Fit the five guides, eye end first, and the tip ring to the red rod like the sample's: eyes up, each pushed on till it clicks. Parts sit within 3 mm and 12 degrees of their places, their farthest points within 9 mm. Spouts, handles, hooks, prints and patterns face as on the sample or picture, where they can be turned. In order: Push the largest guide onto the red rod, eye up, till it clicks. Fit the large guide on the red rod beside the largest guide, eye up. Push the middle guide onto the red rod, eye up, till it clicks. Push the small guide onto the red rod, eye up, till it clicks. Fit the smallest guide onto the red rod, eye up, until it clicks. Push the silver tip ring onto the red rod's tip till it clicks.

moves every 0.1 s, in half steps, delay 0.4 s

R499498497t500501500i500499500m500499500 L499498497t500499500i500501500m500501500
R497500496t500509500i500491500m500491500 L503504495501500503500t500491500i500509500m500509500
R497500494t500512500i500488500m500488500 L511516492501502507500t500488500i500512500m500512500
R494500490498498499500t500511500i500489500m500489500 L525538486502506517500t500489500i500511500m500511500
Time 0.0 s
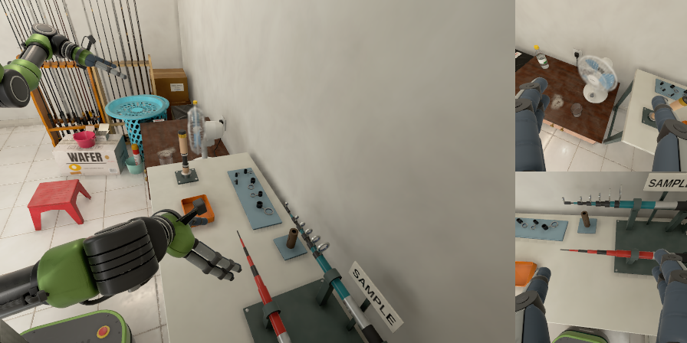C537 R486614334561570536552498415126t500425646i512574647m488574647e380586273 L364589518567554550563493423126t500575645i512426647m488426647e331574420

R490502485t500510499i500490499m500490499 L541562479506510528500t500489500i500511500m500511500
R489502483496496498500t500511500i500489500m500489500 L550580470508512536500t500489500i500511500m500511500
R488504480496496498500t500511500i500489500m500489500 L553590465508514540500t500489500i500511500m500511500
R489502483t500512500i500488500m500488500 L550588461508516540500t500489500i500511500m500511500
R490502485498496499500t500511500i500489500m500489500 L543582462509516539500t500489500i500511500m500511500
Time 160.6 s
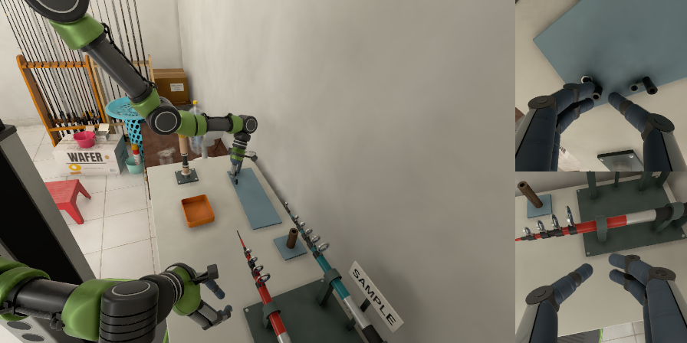C537 R491641316561578516528498404020t500481645i512518646m488517647e378606309 L489678479491598516476513404017t500518646i512483646m488484647e429595442

Lt500494500i500505500m500505500
Lt500500499i500500499m500506500
Lt500495497i500504498m500502498
Lt500491495i500508496m500504497
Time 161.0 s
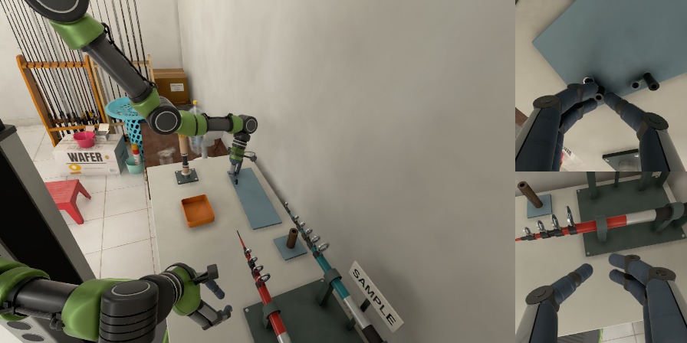C537 R491641316561578516528498404020t500481645i512518646m488517647e378606309 L488678480492598516472513405006t500511646i512488647m488489647e429595442

Lt500488494i500510496m500505497
Lt500490495i500510496
Lt500491496
Li500511496m500503499
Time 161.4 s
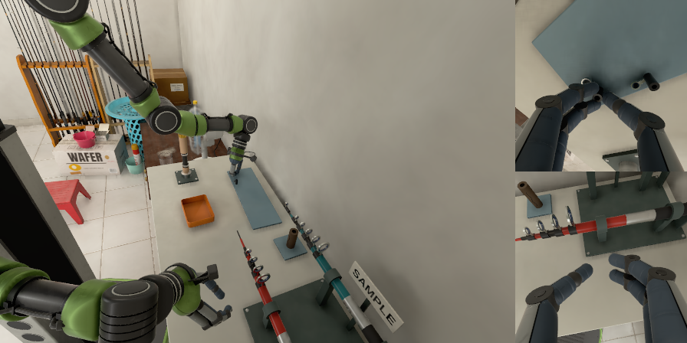C537 R491641316561578516528498404020t500481645i512518646m488517647e378606309 L488678480492598516472513405001t500509646i512489647m488494647e429595442

hold
hold
L499490497
L499478497
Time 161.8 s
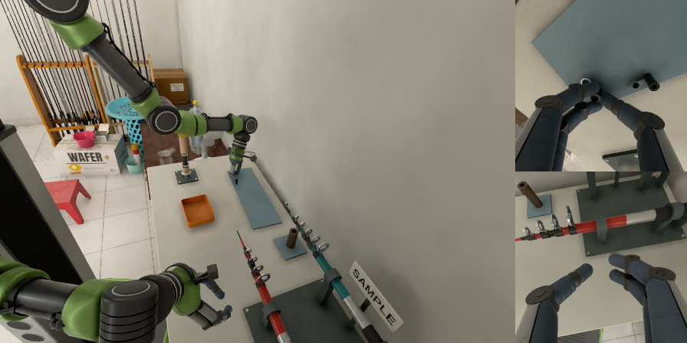C537 R491641316561578516528498404020t500481645i512518646m488517647e378606309 L488678480492598516472513405000t500506644i512489646m488495645e429595442

L502466492498502495500
L507462486497506489500
L516468474491512479500
L522480462488516471500
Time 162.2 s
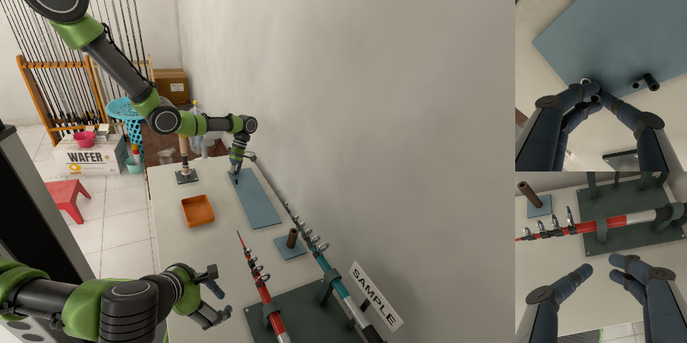C537 R491641316561578516528498404020t500481645i512518646m488517647e378606309 L488678480492598516472513405000t500506644i512489647m488495645e429595442

L526490455485520465500
L526496451484520462500t500492497i500512495m500502499
L527498449483520459500
L525498448483520459500
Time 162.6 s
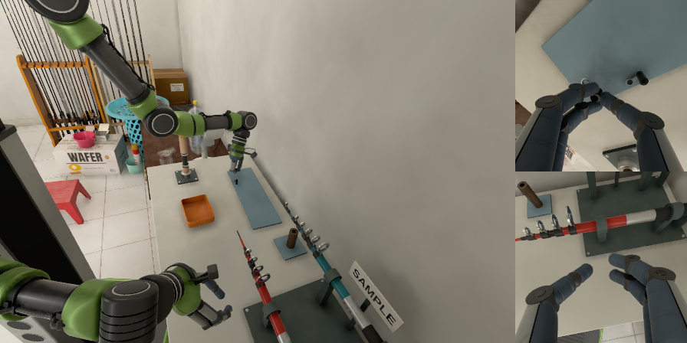C537 R491641316561578516528498404020t500481645i512518646m488517647e378606309 L490673478497599514470513405000t500506644i512489647m488495645e426597440

L524496447483522459500
L520496445484522458500
L516494445484522458500
L514492444486520459500
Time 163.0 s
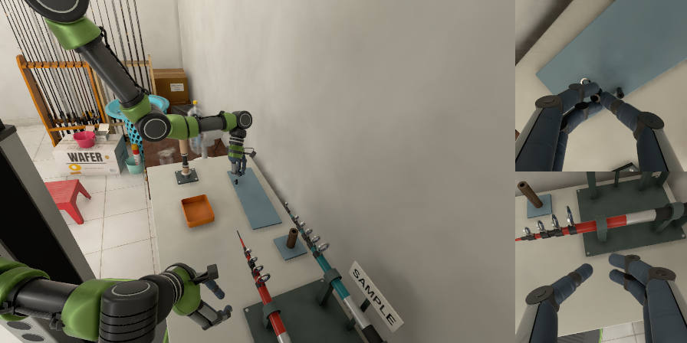C537 R491641316561578516528498404020t500481645i512518646m488517647e378606309 L495672470517598505462511408000t500506645i512489647m488495645e421600436

L510490442486522459500
L509490441486522459500
L503488438486522459500
L500488436488522458500
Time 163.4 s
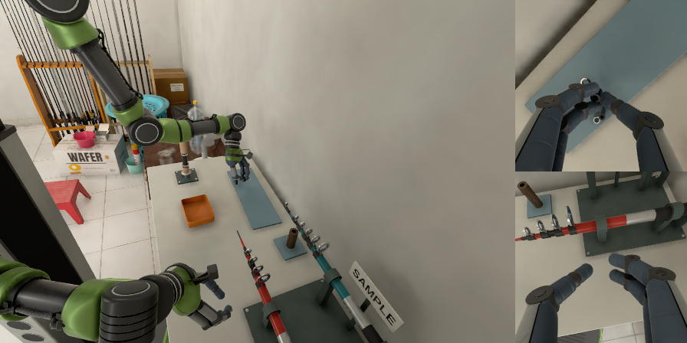C537 R491641316561578516528498404020t500481645i512518646m488517647e378606309 L499671461539592493454513412000t500506645i512489647m488495645e415603433

L498484436488522458500
L493484433488524458500
L491482432488524458500i500513494m500501499
L487484430489526456500
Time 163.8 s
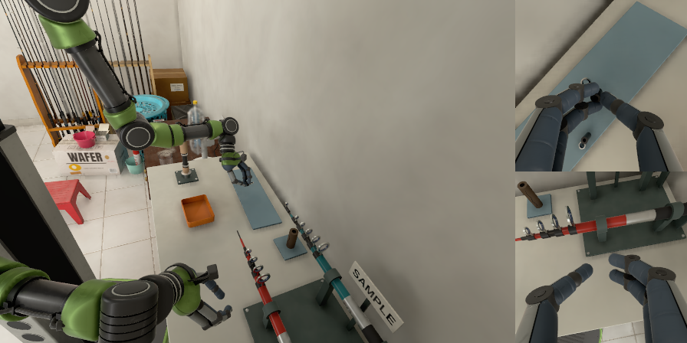C537 R491641316561578516528498404020t500481645i512518646m488517647e378606309 L501670452557580480447517417000t500506645i512489647m488495645e409604429

L483484430491526457500
L483484430491526457500
L480486431492526460500
L482488432492526460500
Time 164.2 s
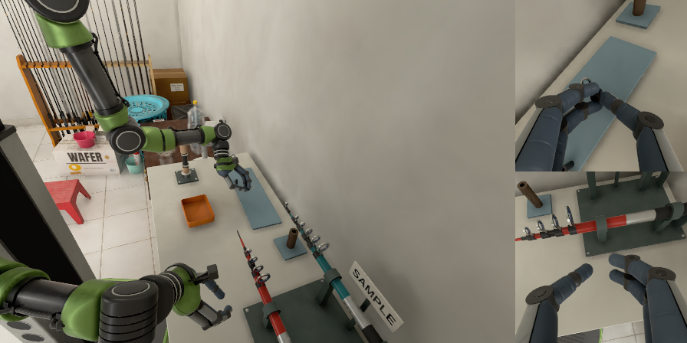C537 R491641316561578516528498404020t500481645i512518646m488517647e378606309 L501667441570563468442525423000t500506645i512489647m488495645e404606425

L481490433493526462500
L483492434493526462500
L483494434495528463500
L481498433496530461500
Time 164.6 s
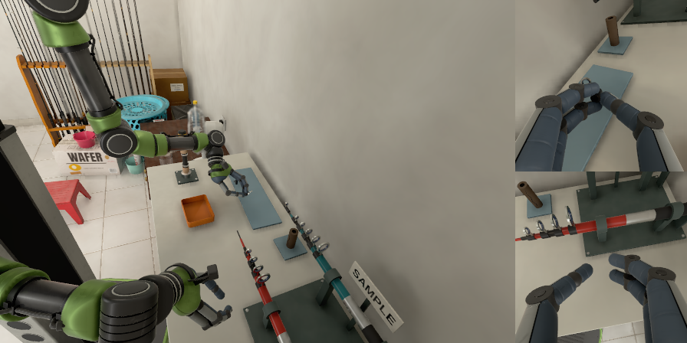C537 R491641316561578516528498404020t500481645i512518646m488517647e378606309 L499664430577544454438535430000t500506645i512489646m488495645e399607422

L483502434496532461500
L485504435496532461500
L488508437495532463500
L492510439495532463500
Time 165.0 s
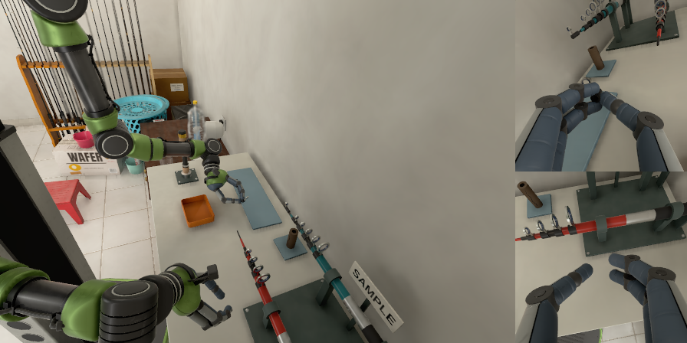C537 R491641316561578516528498404020t500481645i512518646m488517647e378606309 L496663419577526442437546437000t500506645i512489646m488495645e397607420

L493514440495532466500
L495512441496530469500
L500512441497526476500
L504508446499520481500
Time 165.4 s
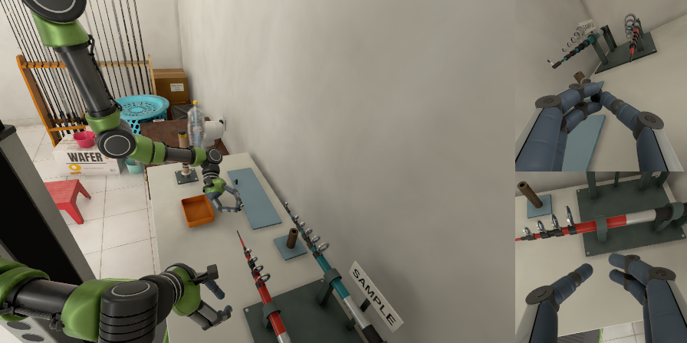C537 R491641316561578516528498404020t500481645i512518646m488517647e378606309 L494663408569508428438558447000t500506645i512489646m488495645e400607421

L508504455t500493497i500514494m500501501
L508502468
L506500480
hold
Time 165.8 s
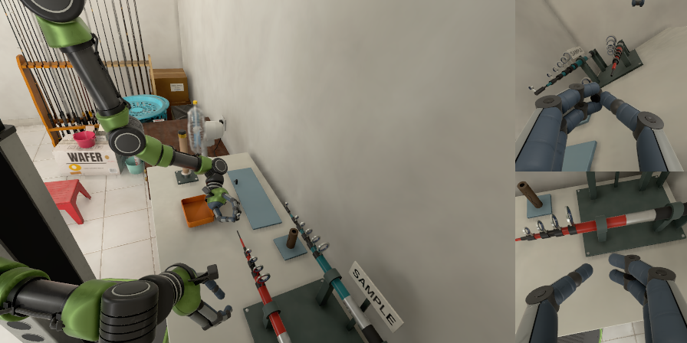C537 R491641316561578516528498404020t500481645i512518646m488517647e378606309 L493665398557495418441567455000t500506645i512489646m488495645e408605424

hold
L498498499498500499500
hold
hold
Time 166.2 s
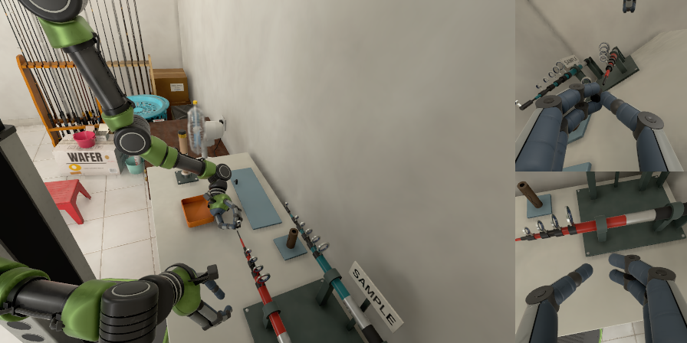C537 R491641316561578516528498404020t500481645i512518646m488517647e378606309 L494666392552492415442570458000t500506645i512490646m488495646e411605424

hold
L498498499498500504500
L497498496499500506500
L497498494496498512500
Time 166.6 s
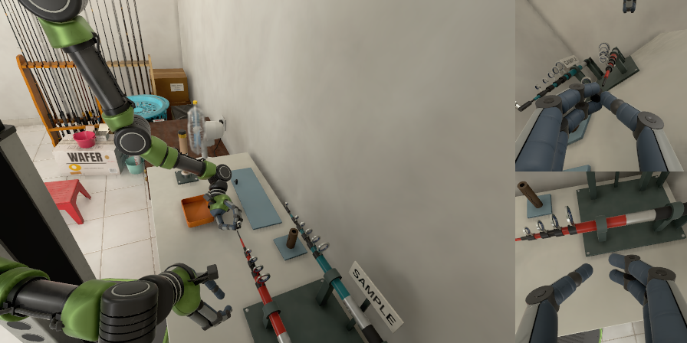C537 R491641316561578516528498404020t500481645i512518646m488517647e378606309 L494665392552492415442570458000t500506645i512490646m488495646e412605424

L495498493494498515500
L495498493491498518500
L495498493491498518500
L495500493493498514500
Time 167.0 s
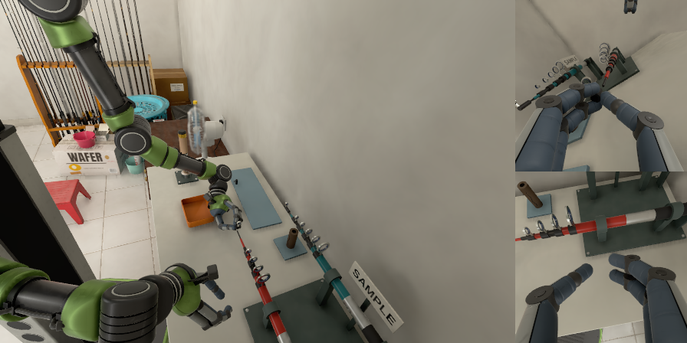C537 R491641316561578516528498404020t500481645i512518646m488517647e378606309 L494665391552492415441568457000t500506645i512490646m488495646e412605424

L497498494493498512500
hold
L497498496
hold
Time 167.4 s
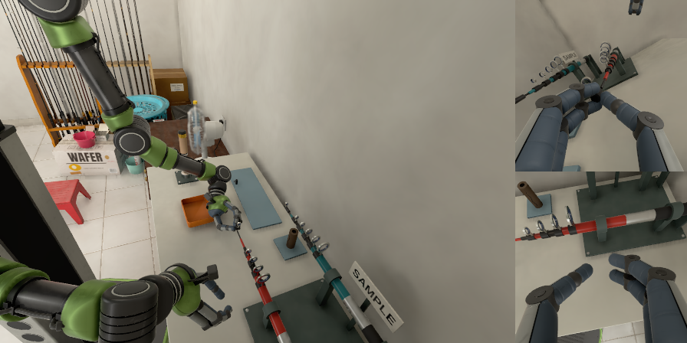C537 R491641316561578516528498404020t500481645i512518646m488517647e378606309 L494665390554493416435560454000t500506645i512490646m488495646e411605423

hold
hold
L499498497501502503500
L500498496502504505500
